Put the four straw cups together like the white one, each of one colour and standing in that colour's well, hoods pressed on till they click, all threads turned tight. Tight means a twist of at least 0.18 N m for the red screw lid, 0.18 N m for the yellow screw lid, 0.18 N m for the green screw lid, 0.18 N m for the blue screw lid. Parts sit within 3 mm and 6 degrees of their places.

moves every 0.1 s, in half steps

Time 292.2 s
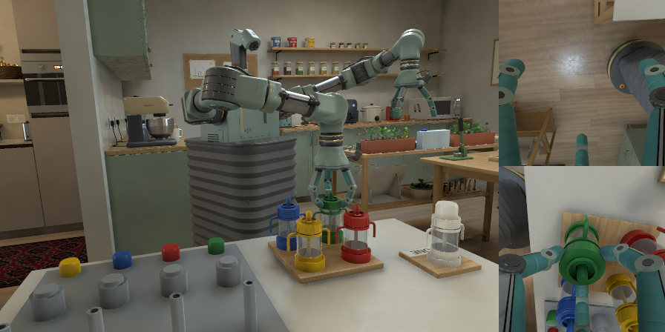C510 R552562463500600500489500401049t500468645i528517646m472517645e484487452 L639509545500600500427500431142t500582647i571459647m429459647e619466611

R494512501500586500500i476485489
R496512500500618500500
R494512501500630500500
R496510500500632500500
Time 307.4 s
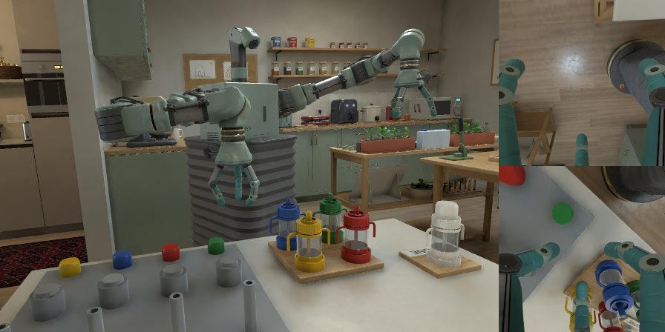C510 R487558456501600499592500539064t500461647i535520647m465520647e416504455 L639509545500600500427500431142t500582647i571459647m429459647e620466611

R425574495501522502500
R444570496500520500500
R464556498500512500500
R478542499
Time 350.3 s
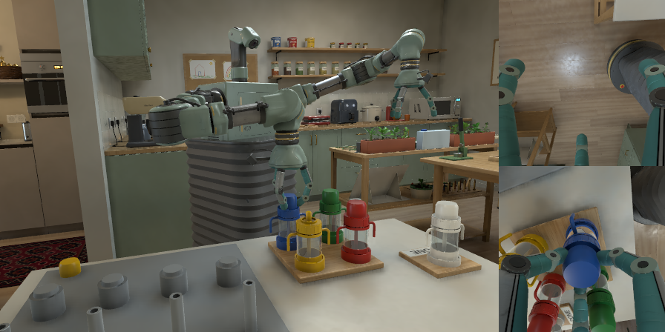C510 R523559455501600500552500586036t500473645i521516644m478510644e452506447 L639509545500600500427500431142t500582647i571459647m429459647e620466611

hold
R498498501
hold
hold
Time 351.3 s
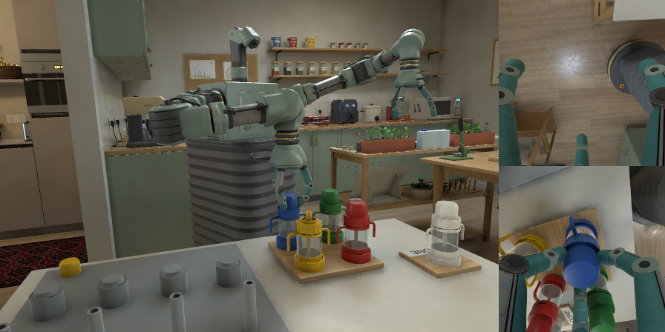C510 R523559455500600500552500586041t500470646i522517645m475511645e453506447 L639509545500600500427500431142t500582647i571459647m429459647e620466611

R497502502
hold
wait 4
R497488502
R497472502
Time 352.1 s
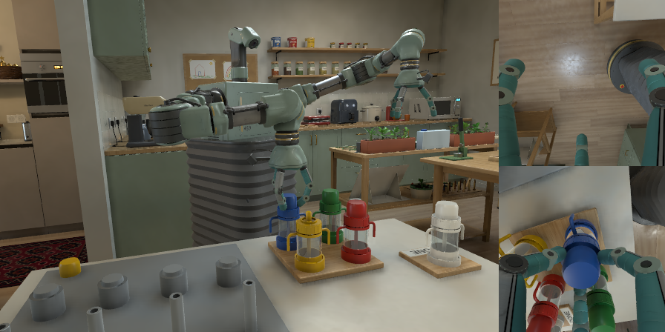C510 R523559455500600500552500586042t500470646i523517645m475511645e453506447 L639509545500600500427500431142t500582647i571459647m429459647e620466611

R490450499500502500500
R478436499500504500500
R454438492500508500500
R426450488500512500500m499501500
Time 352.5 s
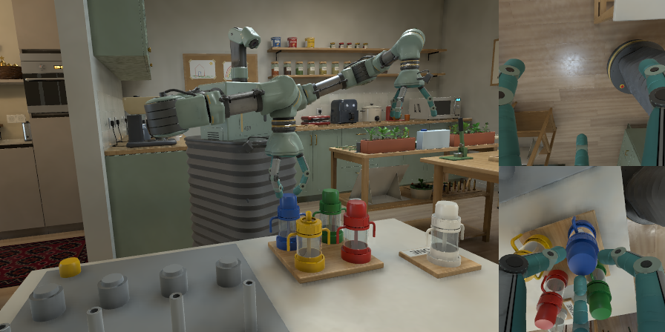C510 R520550454500600500553500585042t500470646i523518645m475512645e450501447 L639509545500600500427500431142t500582647i571459647m429459647e620466611

R399468482500516500500t500499500i502499501m498502501
R381482479500520500500t500498500i504499501m497503501
R373494477500520500500i504499501m498503501
R371504478501522502500t500499501i503500501m498503501
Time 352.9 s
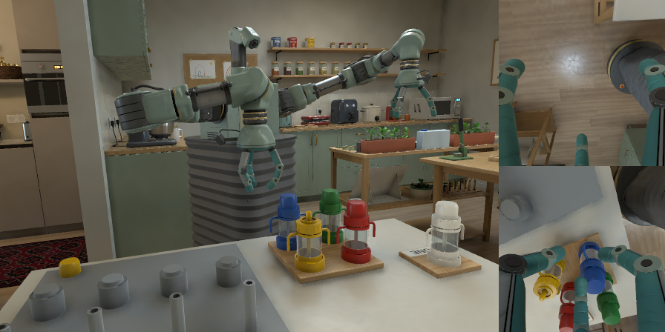C510 R500546451500600500563500578047t500468646i526516646m473514646e430498449 L639509545500600500427500431142t500582647i571459647m429459647e620466611

R374510479500520500500t500499501
R374516479500520500500
R374520479500520500500
R374522479501522502500
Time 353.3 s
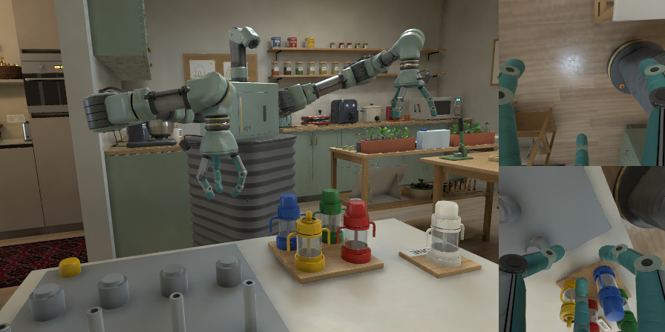C510 R478549447501600500572499570049t500467647i528517646m472516646e408498458 L639509545500600500427500431142t500582647i571459647m429459647e620466611

R374524479499522503500
R374526479498522501500
R377528479498520501500
R377528479500520500500i501500500
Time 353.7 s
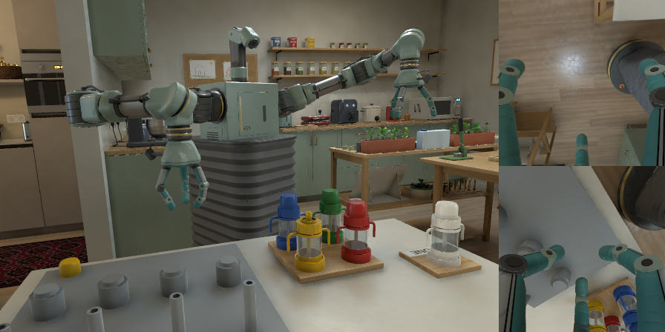C510 R458553443500600500579500561049t500467647i528517646m472516646e391495471 L638509545500600500427500431142t500582647i571459647m429459647e620466611

R377530479500520500500
R377530479500522500500e443482566
R378532481500522500500e454488560
R379532480500520500500
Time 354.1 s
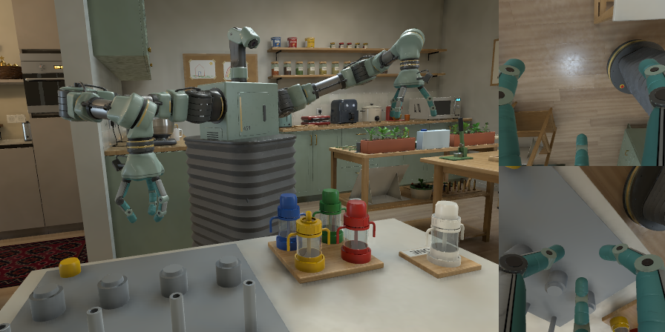C510 R434560439500600500587499549050t500467647i529517646m472516646e380491484 L638509545500600500427500431142t500582647i571459647m429459647e620466611

R378534478498520501500
R378534478498520501500
R379534480498522501500
R382534481501520502500
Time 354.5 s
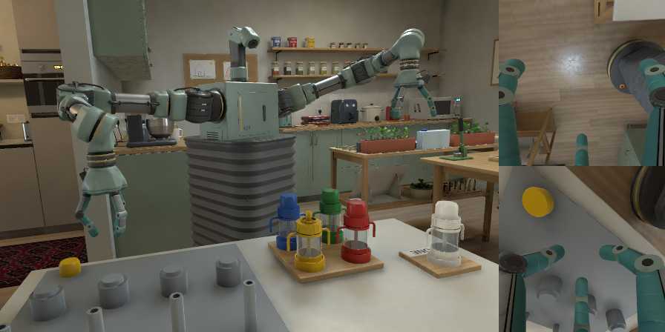C510 R415566435500600500592500539050t500467647i529517646m472516646e375489492 L638509545500600500427500431142t500582647i571459647m429459647e620466611

R393532484500518500500e490506518
R408528485498516501500
R428522489
R447516492
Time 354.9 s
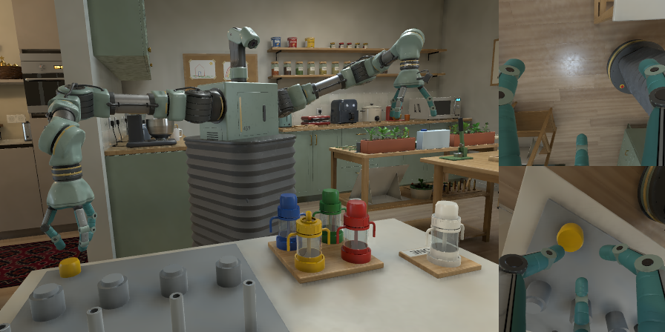C510 R395572431500600500596500528050t500467647i529517646m472516646e374490495 L638509544500600500427500431142t500582647i571459647m429459647e620466611

R467508496500502500500
R484502500
hold
hold
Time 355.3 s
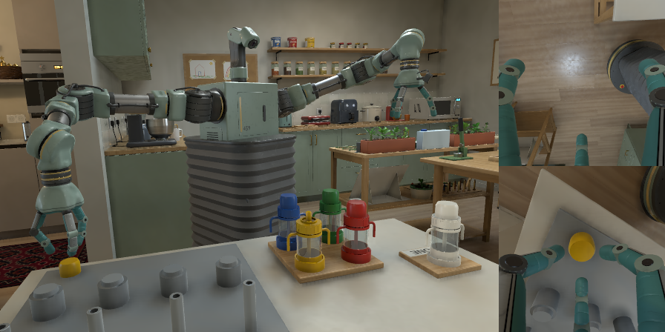C510 R391574431501600500596499527050t500467647i529517646m472516646e373490495 L638509544500600500427500431142t500582647i571459647m429459647e620466611

R501516502
R501534502
R501548502
R501546502
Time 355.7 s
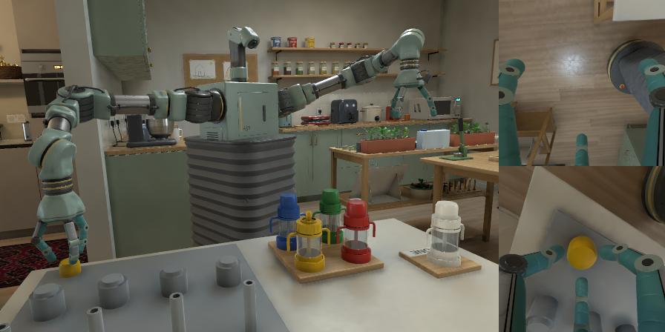C510 R391580431500600500596500527050t500467647i529517646m472516646e374491493 L638509544500600500427500431142t500582647i571459647m429459647e620466611

R499538503
R499528503
R499514503
hold
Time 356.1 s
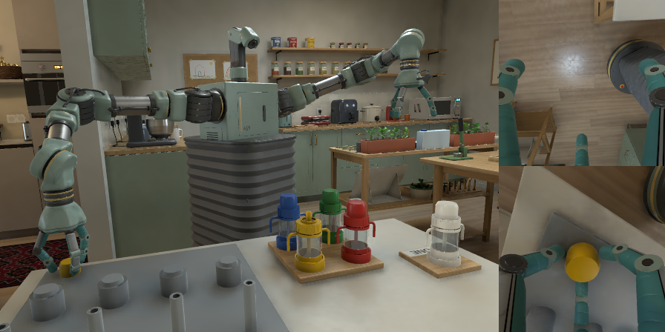C510 R391585431500600500596500527050t500467647i529517646m472516646e375492491 L638509544500600500427500431142t500582647i571459647m429459647e620466611

hold
hold
Rt500509500i493496500m507496500
Rt500502500i499499500m502499500
Rt500506498i494496498m507496498
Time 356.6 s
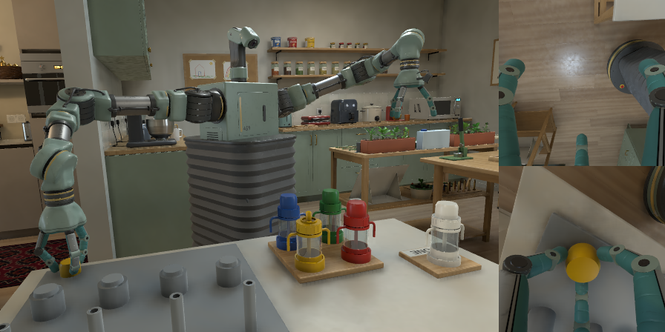C510 R391585431500600500596500527043t500471647i526515646m475514647e375493491 L638509544500600500427500431142t500582647i571459647m429459647e620466611

Rt500503499i498499499m502499499
Rt500507498i494496498m507497498
Rt500510497i489494496m511494496
Rt500510497i487493496m513492496
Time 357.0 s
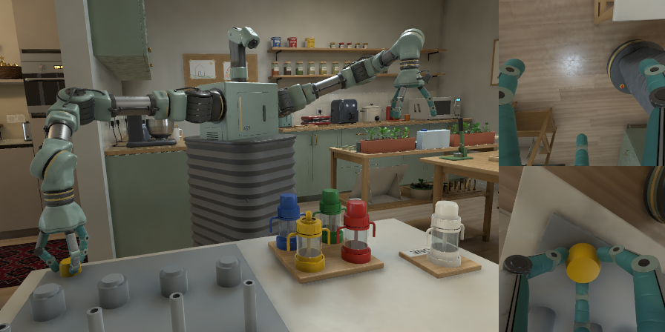C510 R391585431500600500596500527039t500473646i525514646m476514646e375492491 L638509544500600500427500431142t500582647i571459647m429459647e620466611

hold
hold
Rm512493495
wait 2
R506480503
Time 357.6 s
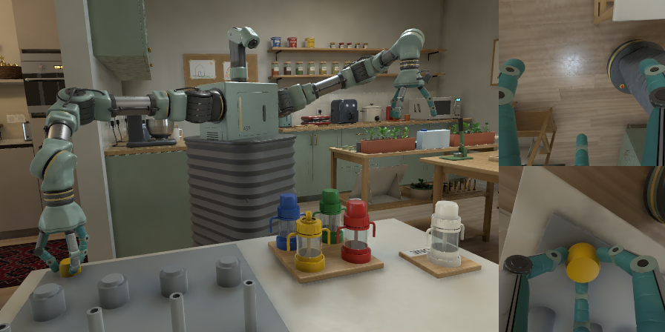C510 R391585431500600500596500527038t500473646i524514646m477513646e375492491 L638509544500600500427500431142t500582647i571459647m429459647e620466611

R517464502
R542448501500496500500e498498504
R572444500500494500500e505498493
R603444498500490500500e513502479
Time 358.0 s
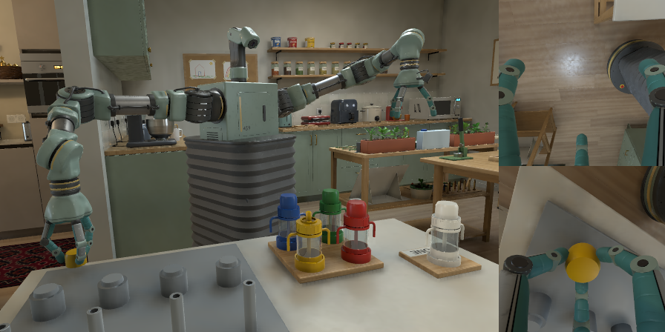C510 R397578430500600500596500529038t500473646i524514646m477513646e375492492 L638509545500600500427500431142t500582647i571459647m429459647e620466611

R620448499500488500500
R629452499500486500500
R631456498500486500500
R632458497500488500500i489492496m512494495
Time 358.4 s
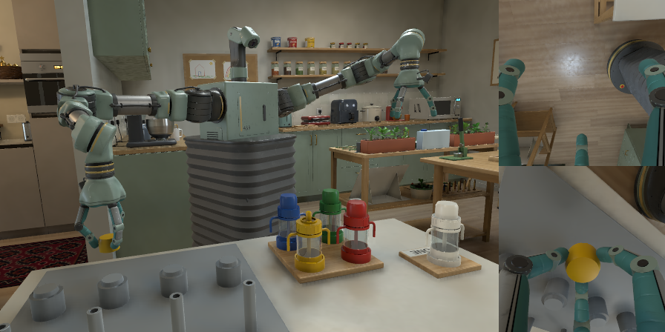C510 R416571430500600500594500535038t500473646i524514646m477513646e379492485 L639509544500600500427500431142t500582647i571459647m429459647e620466611

R633460498500488500500
R633462498500488500500
R634464500500486500500
R633464498500486500500
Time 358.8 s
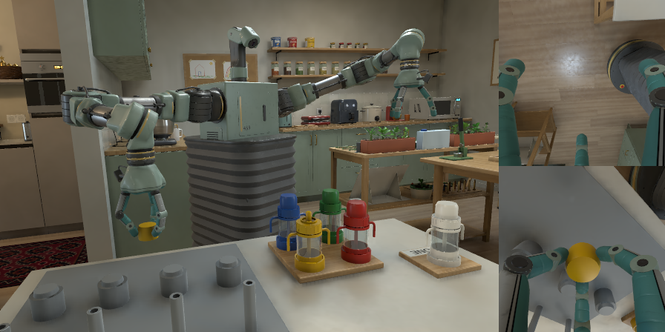C510 R442563429500600500590500543039t500473646i525514646m477514646e389495474 L638509544500600500427500431142t500582647i571459647m429459647e620466611

R633466498500486500500i487493495
R633466498500488500500
R633468498499488498500
R635468497499488498500
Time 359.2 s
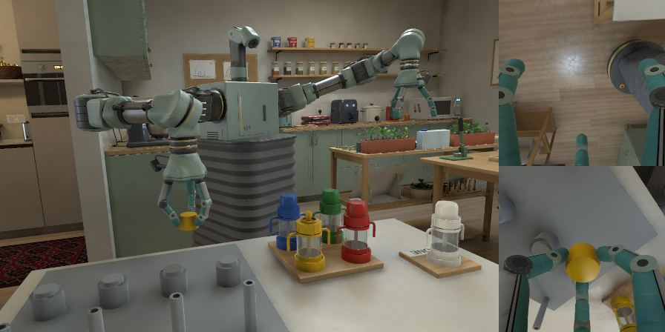C510 R463559428499600500587500549038t500473646i525514646m477514646e404498461 L639509544500600500427500431142t500582647i571459647m429459647e620466611

R635470497499486498500
R636472499500486500500e624500443
R634472500500486500500e627494451
R633474498500488500500e631486458
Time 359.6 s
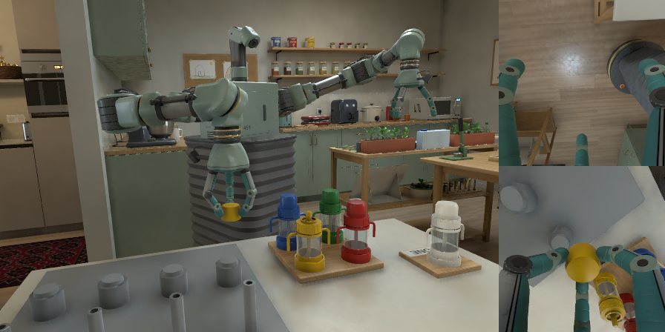C510 R490553427500600500582500557038t500473646i525514646m477514646e424498451 L639509544500600500427500431142t500582647i571459647m429459647e620466611

R633476498499488498500e631488467
R633478498499488498500e632490476
R631480498499488498500
R617484499499488498500
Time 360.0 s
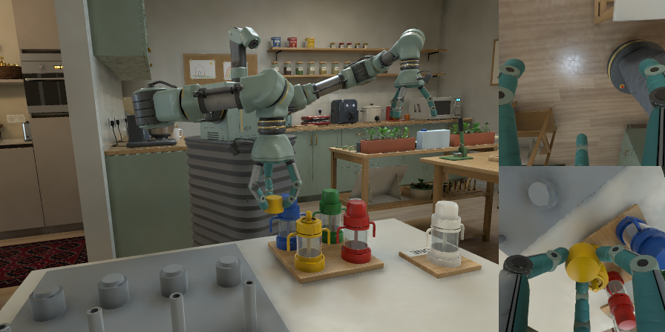C510 R514550426500600500578500563038t500473646i525514646m477514646e447496447 L639509545500600500427500431142t500582647i571459647m429459647e620466611

R601492499500490500500
R574498500
R551504500
R526504501
